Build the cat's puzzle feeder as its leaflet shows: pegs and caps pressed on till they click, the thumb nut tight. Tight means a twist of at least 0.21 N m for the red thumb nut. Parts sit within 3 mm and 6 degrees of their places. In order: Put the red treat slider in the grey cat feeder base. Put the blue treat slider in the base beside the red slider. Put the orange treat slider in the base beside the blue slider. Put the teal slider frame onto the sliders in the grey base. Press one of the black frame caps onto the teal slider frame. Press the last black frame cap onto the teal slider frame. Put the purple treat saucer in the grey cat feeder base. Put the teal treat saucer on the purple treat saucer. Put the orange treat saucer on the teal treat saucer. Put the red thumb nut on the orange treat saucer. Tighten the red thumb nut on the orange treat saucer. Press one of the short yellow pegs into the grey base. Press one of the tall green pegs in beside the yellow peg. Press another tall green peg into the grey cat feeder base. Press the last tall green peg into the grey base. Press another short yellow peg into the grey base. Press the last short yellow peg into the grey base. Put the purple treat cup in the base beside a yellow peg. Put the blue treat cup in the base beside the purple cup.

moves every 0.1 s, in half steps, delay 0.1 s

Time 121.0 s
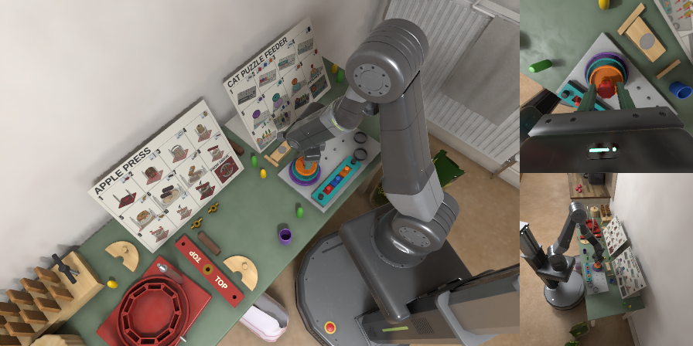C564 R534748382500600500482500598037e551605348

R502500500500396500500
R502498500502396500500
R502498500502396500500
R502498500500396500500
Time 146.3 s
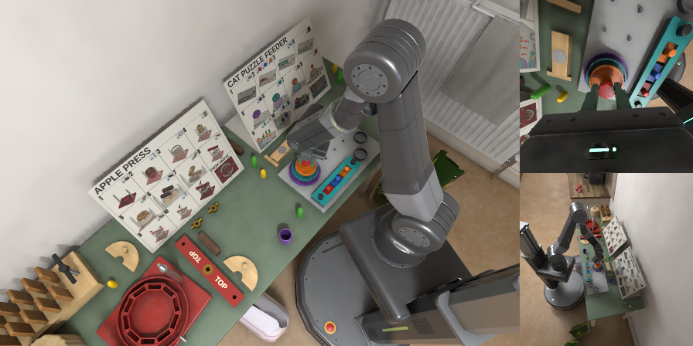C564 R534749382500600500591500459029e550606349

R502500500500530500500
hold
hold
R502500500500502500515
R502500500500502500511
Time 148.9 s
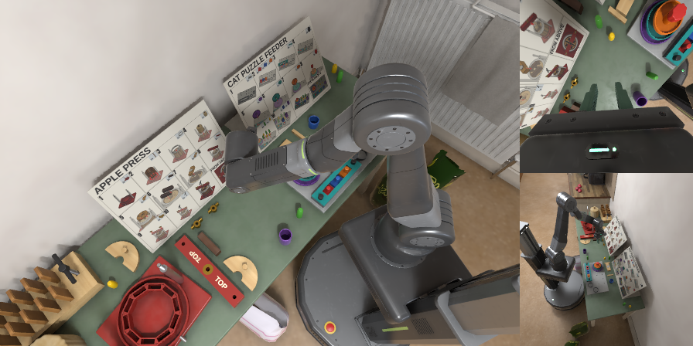C564 R486726353502599513600499492032e545602321

R419494450508470501500
R417496450506470501500
R415496452506470503500
R415494450506470503500
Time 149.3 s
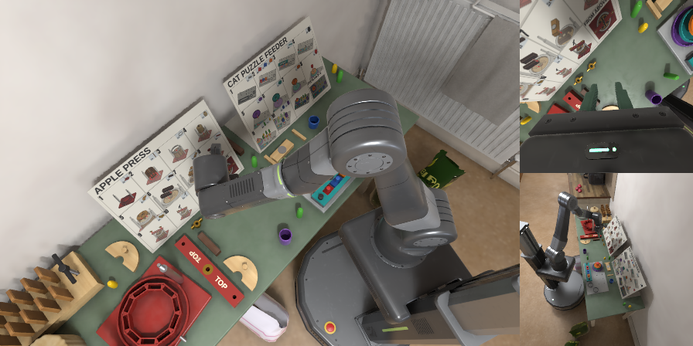C564 R467725341498598519599499514032e536607314

R417494450506470503500
R415494450506470503500
R415494450506472503500
R415496448507472505500
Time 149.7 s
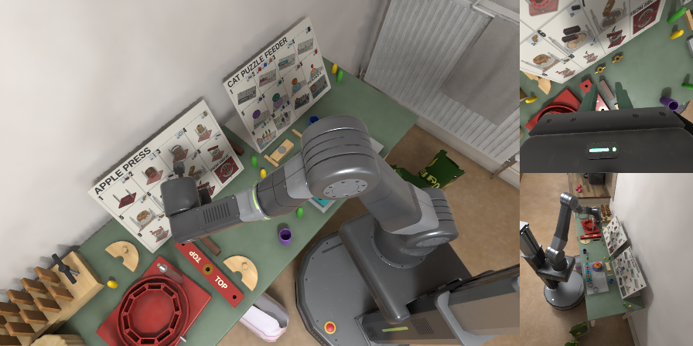C564 R448724330491597523593500536032e527613308

R415496448507470505500
R415496450507470505500
R415498450507470505500
R415502448505470505500
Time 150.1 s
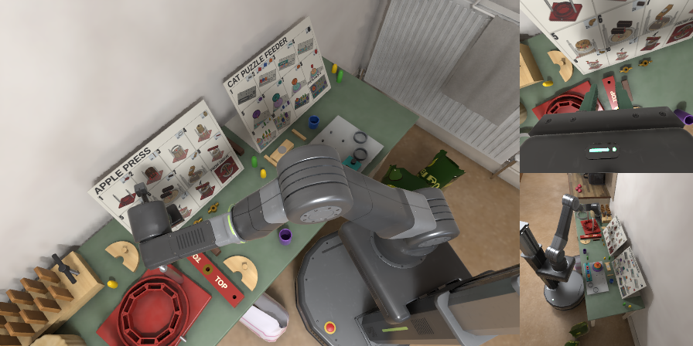C564 R428723318483595526583499556032e519622301

R415506448505470507500
R415510448505472507500
R417514448505470507500
R417522450505470507500
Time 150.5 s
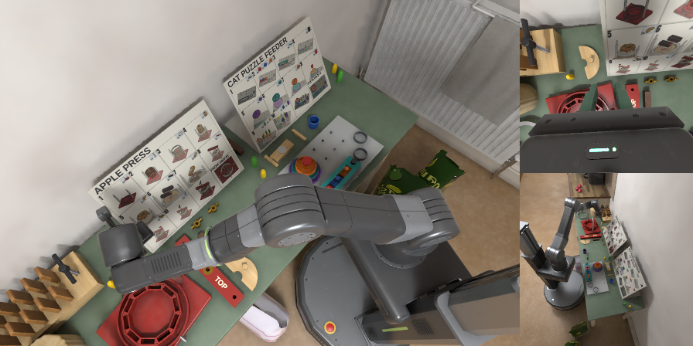C564 R409725307474593525568499573032e509634295

R419530452503472508500
R421542452503472508500
R430558455503476508500
R441572463503480506500
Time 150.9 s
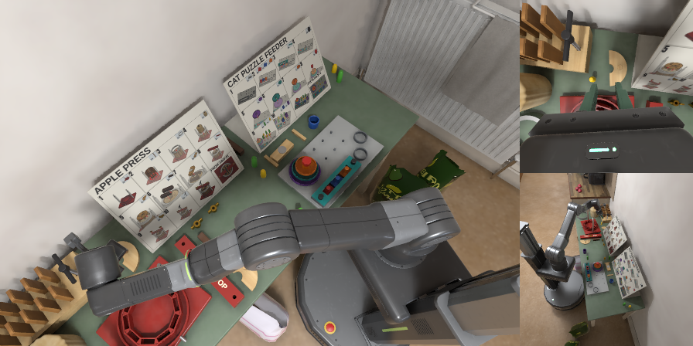C564 R391732295465591521550499586032e500652290

R459576477501486504500
R476570487501492504500
R489552495
R498536498
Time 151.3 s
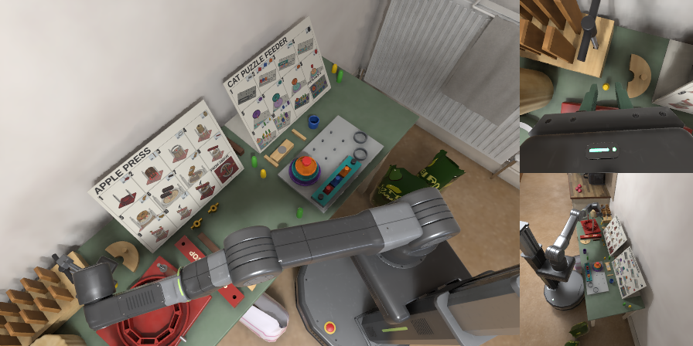C564 R381748289460590518541499591032e494672287

R502518502
R502504502
hold
hold
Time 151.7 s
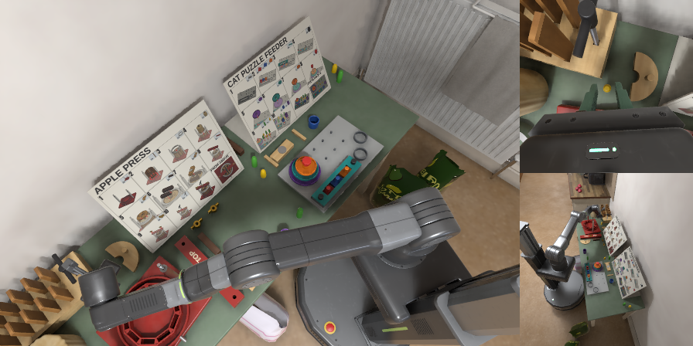C564 R380753289459590518540499592032e493676286

hold
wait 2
R504498501
hold
hold
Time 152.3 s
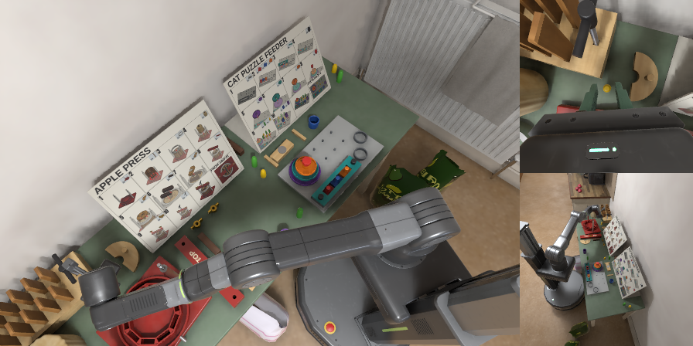C564 R380753289459590518540500592032e493676286

R502498502
hold
R502502502
R502512500
R502524500
R502534500498500500500
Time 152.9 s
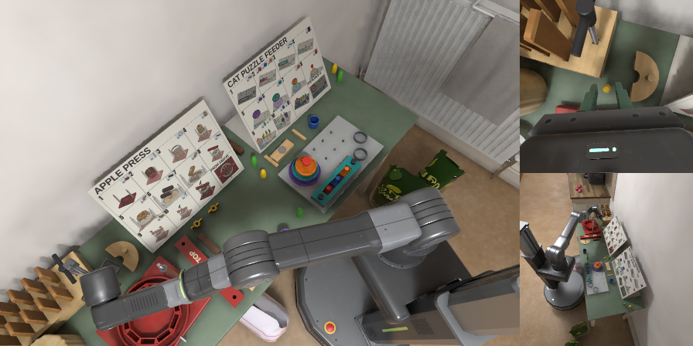C564 R380755289459590518540500592032e493677286

R502538500
R502538500
R504534499
R502524502
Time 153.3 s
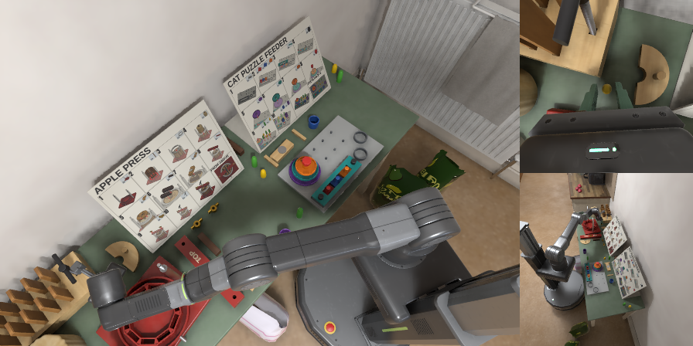C564 R380763289460590518540500592032e492682286

R502516502500498500468
R502510502
R502502500
hold
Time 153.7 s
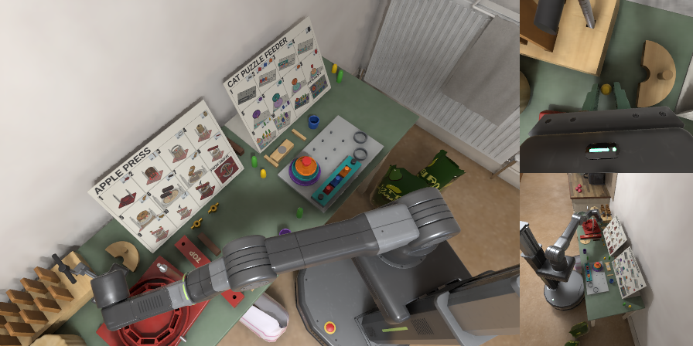C564 R380767289459590517540500592019e491685286

hold
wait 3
R502480502
R502458502
R504428503
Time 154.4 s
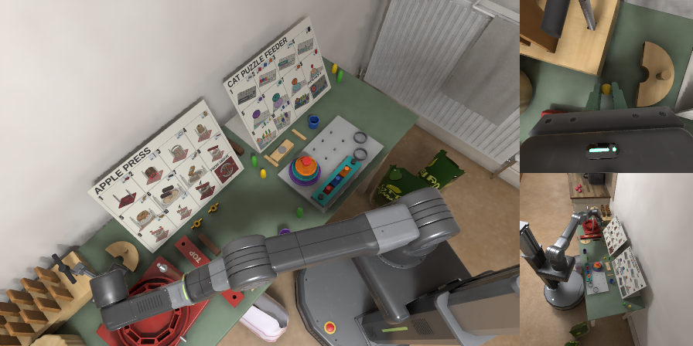C564 R380764289459590517540500592019e492684286

R505408505
R505394511500496500500
R508394517500494500500
R514394530500494500500
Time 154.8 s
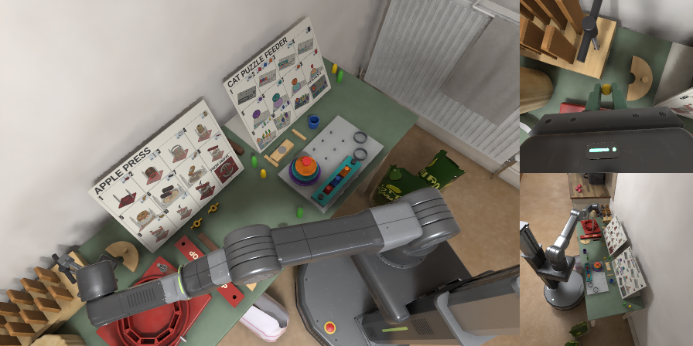C564 R381744291459590516538500593019e494671288

R518404544500492500500
R522430562500490500500
R528458577500490498500
R541484587500488498500
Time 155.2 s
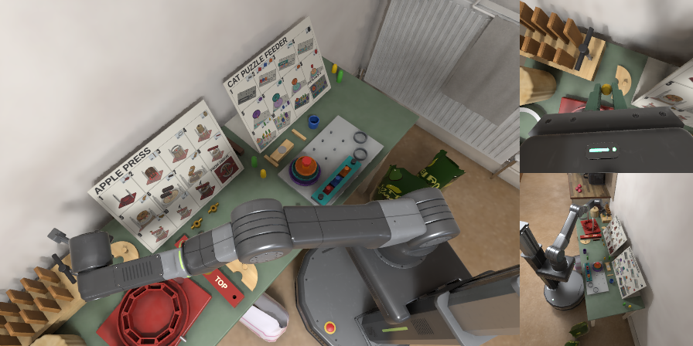C564 R385726302458590514531500595019e499653294

R556504588500488500500
R569512582500490500500
R578514575500490500500
R585514568500488500500
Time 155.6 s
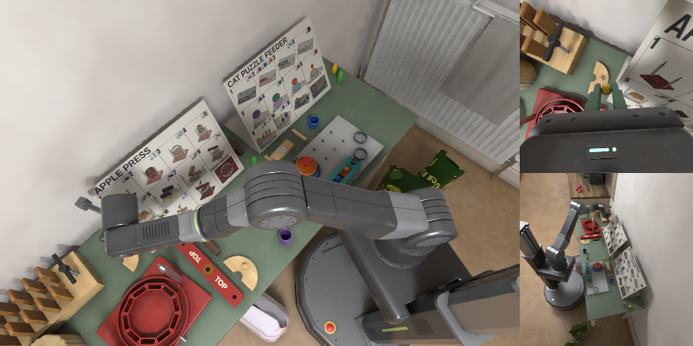C564 R397727321457590510523501597019e505638305

R589514563500488500500
R590514561500490498500
R590514561502490498500
R592514559502488500500
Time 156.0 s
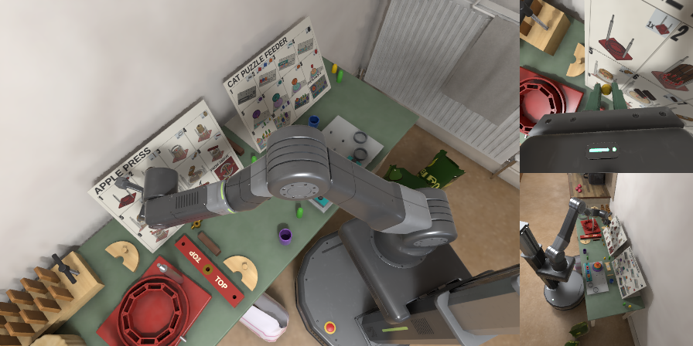C564 R416731335456590506514501599019e515625314

R594516555500488500500
R594514555500490498500
R594514555500490498500
R595514552500488500500
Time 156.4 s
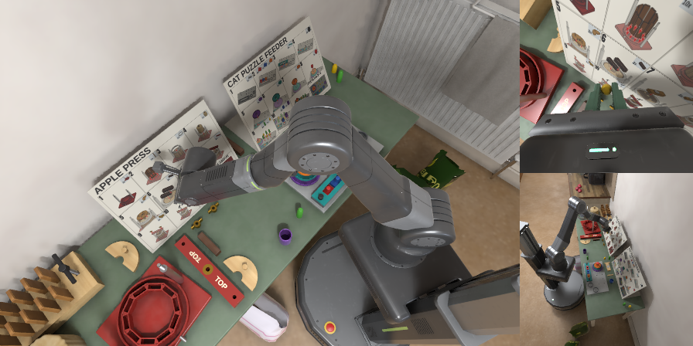C564 R437734348456590502506500600019e523617321

R597516552500488500500
R597514552500488498500
R597514550500488498500
R597514550500488500500
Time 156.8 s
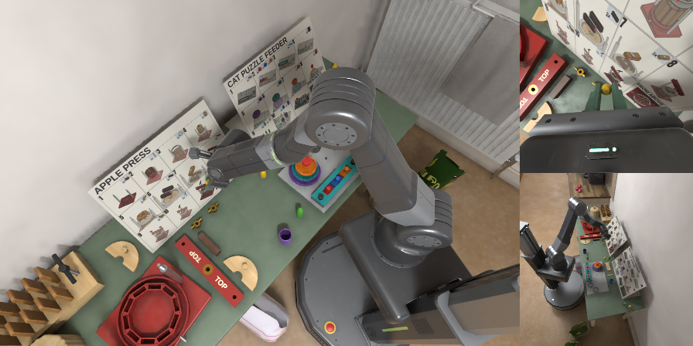C564 R458738359456590498497500600019e531611330

R597516550500488500500
R597516548500488498500
R597514548500488498500
R597514550502488500500
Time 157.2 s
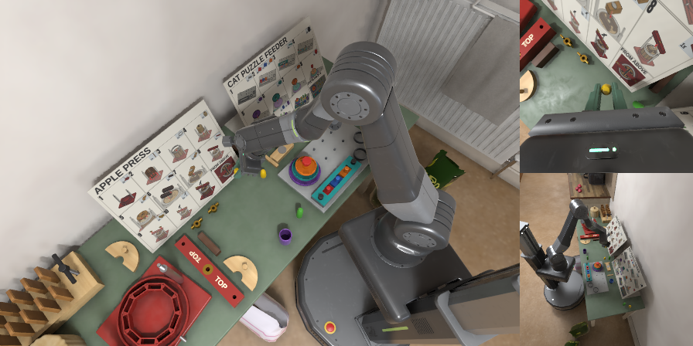C564 R479742370456590494488501599019e539609340

R597514550502488500500
R599516548500488500500
R599516548500488500500
R597516550500488498500
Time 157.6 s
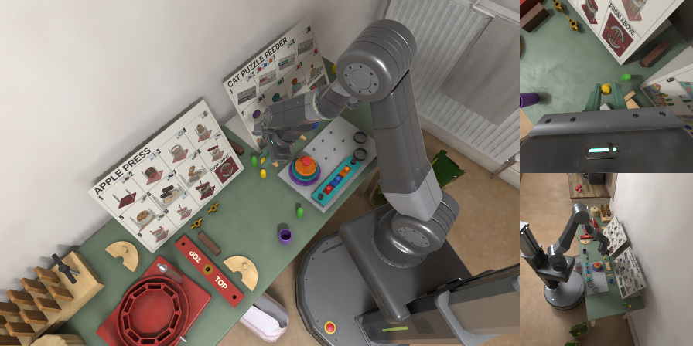C564 R500745382456589490479500598019e548608352

R597514548500490498500
R597514548500490500500
R597516548502490500500
R597518550502492498500
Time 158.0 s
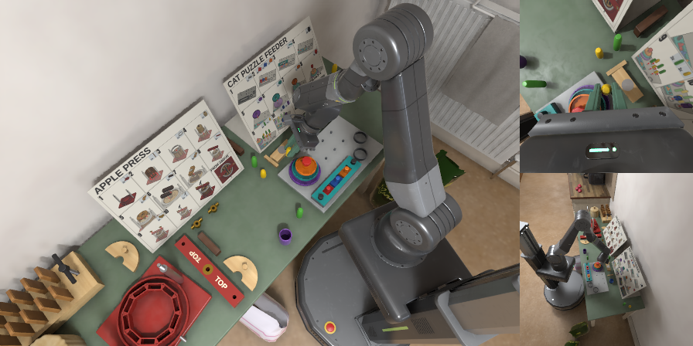C564 R522749393457589487471500596019e557609364

R595518546500494498500
R580528540
R560536531
R534536516
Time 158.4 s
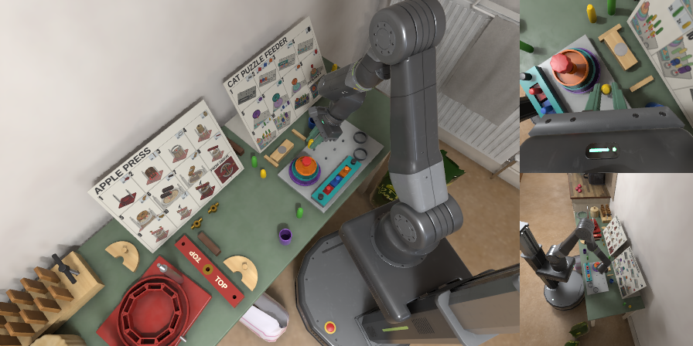C564 R540754403458590485467501595019e567613376

R515530506
R502518500
hold
hold
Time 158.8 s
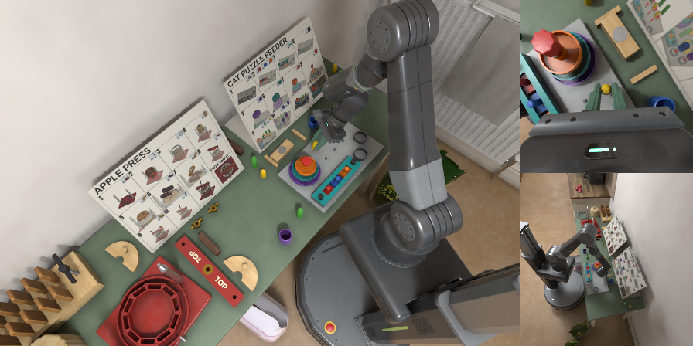C564 R543760404458590485467501594019e568618382

R502498498500498500500
hold
hold
R500502498
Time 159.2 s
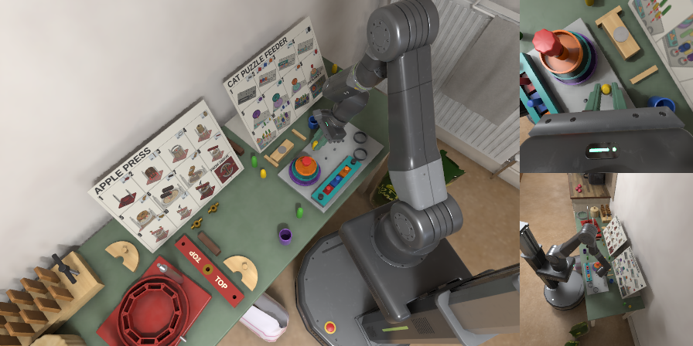C564 R544760404459590485466501594019e568618382

R498504498
R498506498
R500508498
R502510498
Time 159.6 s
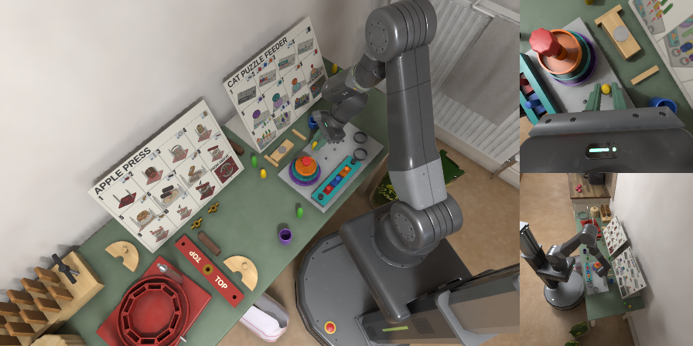C564 R543761404459590485467501594019e567619383

R502512500
R502514500
R502516500502500500500
hold
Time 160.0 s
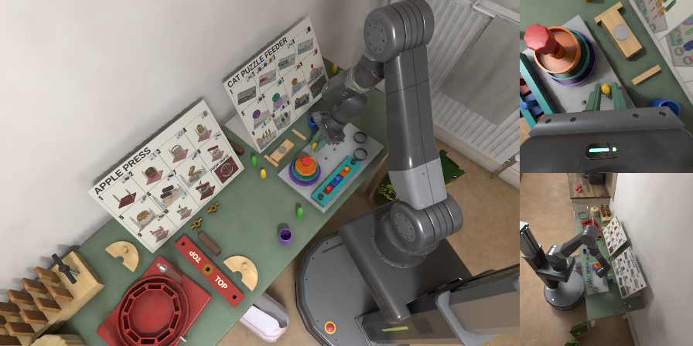C564 R543763404458589484466501594019e567621385

hold
R502506500
R502502500
R502500500
R502498500
